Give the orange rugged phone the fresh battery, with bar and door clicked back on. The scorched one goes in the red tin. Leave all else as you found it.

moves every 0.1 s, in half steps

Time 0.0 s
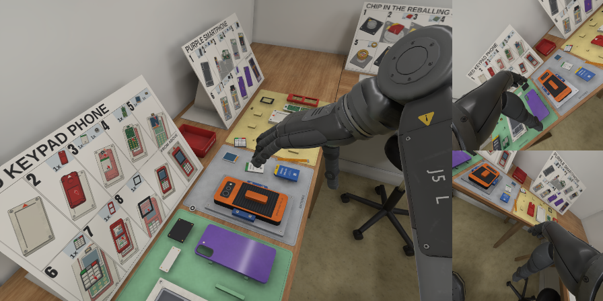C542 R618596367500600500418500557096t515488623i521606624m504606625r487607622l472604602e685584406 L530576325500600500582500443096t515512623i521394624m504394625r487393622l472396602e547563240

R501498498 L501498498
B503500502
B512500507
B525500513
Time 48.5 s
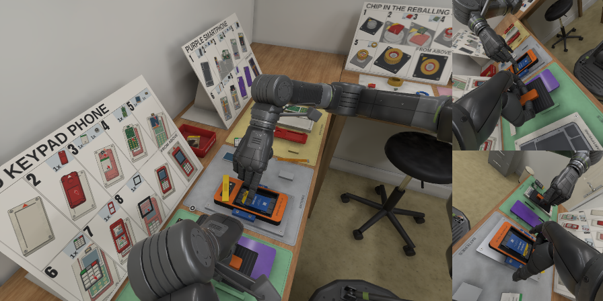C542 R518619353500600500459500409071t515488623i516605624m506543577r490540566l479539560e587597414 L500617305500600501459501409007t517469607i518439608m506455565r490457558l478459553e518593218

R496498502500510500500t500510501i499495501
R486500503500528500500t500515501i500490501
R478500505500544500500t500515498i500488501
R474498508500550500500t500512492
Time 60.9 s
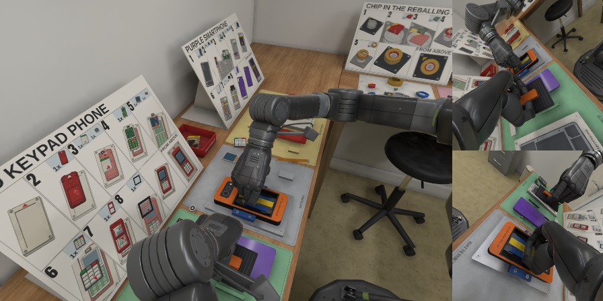C542 R517627348500600500459500409000t517541606i519550607m507544565r490541558l479540552e586600412 L500617305500600501459501409007t517469607i518439608m506455565r490457558l478459553e518593218

R503480499m500501498r500501499l500501499
R503488499m500501499r500501499l500501499
Rr500502499
Rl500501499
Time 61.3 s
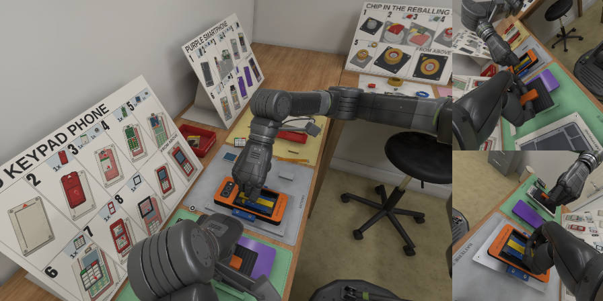C542 R518625348500600500459500409000t517541606i519550607m507545563r490542556l478541551e586599412 L500617305500600501459501409007t517469607i518439608m506455565r490457558l478459553e518593218

R502498501t502511494i502490494m500501498r500501498l500501499
R502496501t501508495i501493495m500500498
R502480501t501502497i501500498m500499501r500499501l501499501
R506462506t500491499i499512500m500498507r500499504l501498505
R515450521t499483501i496519501m500498509r500498509l501497508
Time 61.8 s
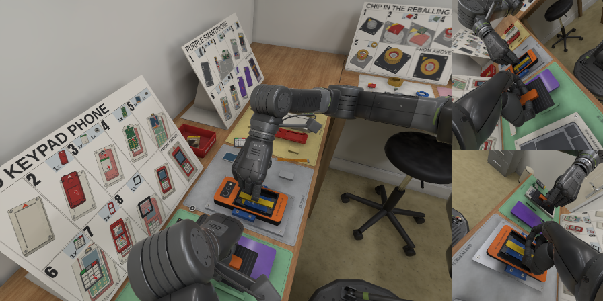C542 R518622348500600500459500409000t518539605i521553606m507544564r490542557l479541552e586598413 L500617305500600501459501409007t517469607i518439608m506455565r490457558l478459553e518593218

R527448543t499483502i497518502m500498508r500499506 L503498502
R539462569m500500506 L510498518
R551482588t500496500i499504500m499501504r500500502l500500502 L516500536
R558492597r500500502e576494547 L525502555
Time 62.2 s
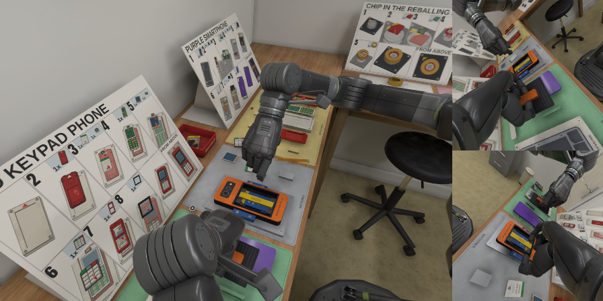C542 R525614361500600500459500409019t517523607i518570608m506543573r490541563l479539558e594595420 L501617308500600501459501409007t517469607i518439608m506455565r490457558l478459553e517593220

R558494597t500501500e579490544 L529502570
R556492596i500499500m500500501r500500502 L535502583
R554494592 L539502593502498501500e483500572
R548494579 L542504599e484498579
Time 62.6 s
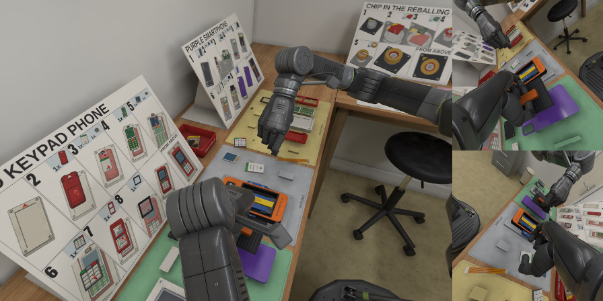C542 R535613381499600500459500409018t517524607i517570608m506543574r490540566l479539559e610593428 L507618324500600501459501409007t517469607i518439608m506455565r490457558l478459553e514594233

R540494565 L541504596
R528496546 L540508591
R518496532 L535508583502498501500
R509498515 L528520562
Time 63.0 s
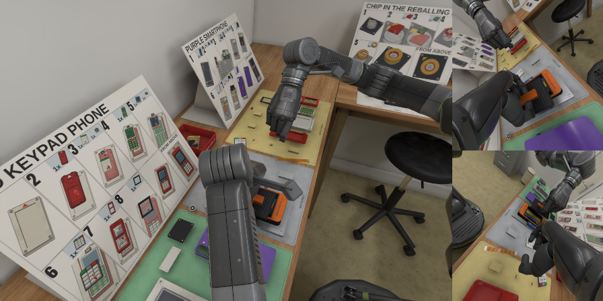C542 R541613392500600500459500409018t517524607i517570608m506543574r490540566l479539559e618592430 L515620343500600501460501408007t517469607i518439608m506455565r490457558l478459553e512595249

L517532541
R502496497 L508532517
L504524505
L503510499
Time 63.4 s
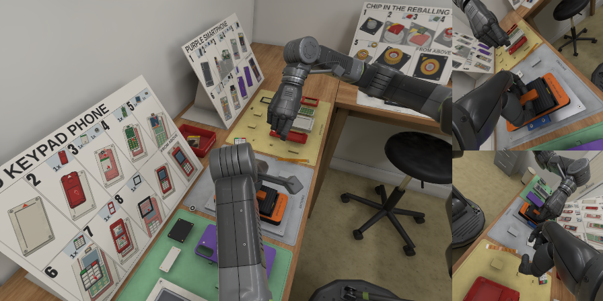C542 R542613392500600500459500409018t517524607i517570608m506543574r490540566l479539559e619592430 L517626349500600501460501408007t517469607i518439608m506455565r490457558l478459553e513598253

hold
L501498498
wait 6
R500498496 L499498494
R499498494
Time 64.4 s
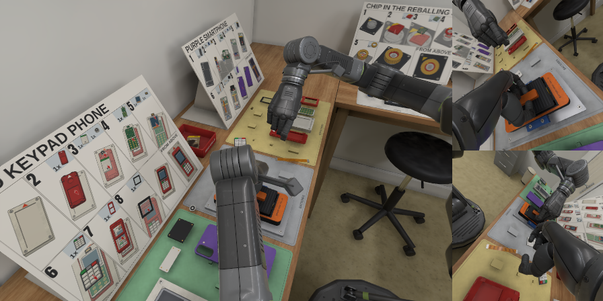C542 R542613392500600500459500409018t517524607i517570608m506543574r490540566l479539559e619592430 L517626349500600501460501408007t517469607i518439608m506455565r490457558l478459553e513598253

hold
hold
hold
L506498494498500499500
L510500492
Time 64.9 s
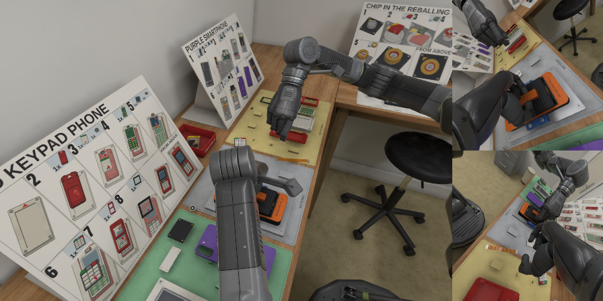C542 R542613392500600500459500409018t517524607i517570608m506543574r490540566l479539559e618592430 L517627349500600501460501408007t517469607i518439608m506455565r490457558l478459553e513598253

L507502493497500501500
L503506495
L501506498
L501508498
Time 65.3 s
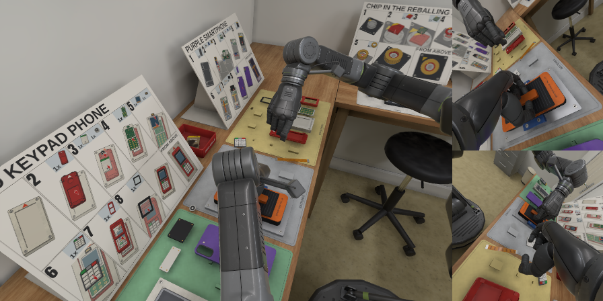C542 R542613392500600500459500409018t517524607i517570608m506543574r490540566l479539559e618592430 L518628348500600499460499408007t517469607i518439608m506455565r490457558l478459553e513598253

L501508498
L502508497
L502512497
L502516497
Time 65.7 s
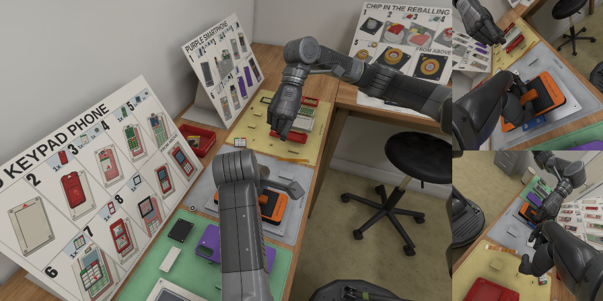C542 R542613392500600500459500409018t517524607i517570608m506543574r490540566l479539559e618592430 L518629348500600500460500408007t517469606i518438607m506455565r490457558l478459553e513599253

L502520497
L502524497
L502524497
L502522497t501498499i501505499
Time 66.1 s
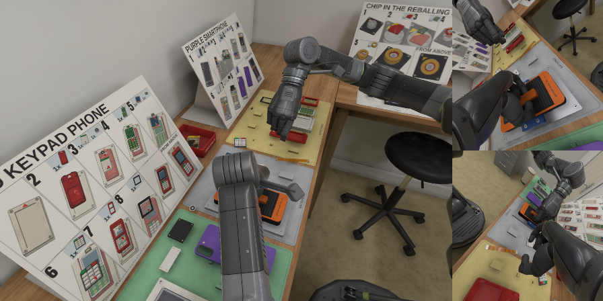C542 R542613392500600500459500409018t517524607i517570608m506543574r490540566l479539559e618592430 L518629348500600501460501408007t517469606i518438607m506455565r490457558l478459553e513600253

L502514497
L502504497
L502496497
L502492497
